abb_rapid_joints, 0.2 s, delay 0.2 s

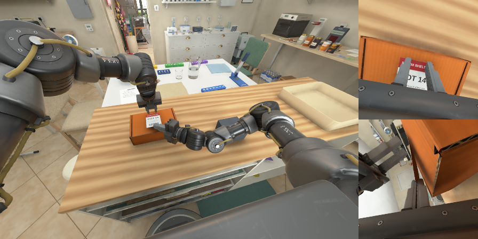R joints 70 33 -115 120 38 -35 -26, 533 -3 95, 67 73 -15, -21 -1 -98, 0. L joints 112 -8 -127 70 -56 19 -7, 642 8 105, 26 1 -97, 3 -100 0, 30. Torso joints 689. Base. Head -14 46. Camera 128 -19 546, 67 -17 -72, -24 -97 0
T_ROB_R: MoveAbsJ [69.9,32.8,-115.3,120.2,38.1,-35.4,-25.7], vmax, fine, tool0;
T_ROB_R: g_MoveTo 0.2;
T_ROB_L: MoveAbsJ [112.0,-8.2,-127.0,70.2,-56.1,18.5,-6.8], vmax, fine, tool0;
T_ROB_L: g_MoveTo 30.0;
Set_torso [689.2];
Set_base [0.0,0.0,0.0];
Set_head [-14.0,46.1];

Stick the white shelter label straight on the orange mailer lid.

T_ROB_R: MoveAbsJ [69.4,32.8,-115.3,120.0,38.4,-35.2,-26.0], vmax, fine, tool0;
T_ROB_R: g_MoveTo 0.3;
T_ROB_L: MoveAbsJ [110.1,-8.3,-127.5,69.9,-55.4,16.9,-6.8], vmax, fine, tool0;
Set_base [-0.1,0.0,0.0];
Set_head [-13.8,46.1];
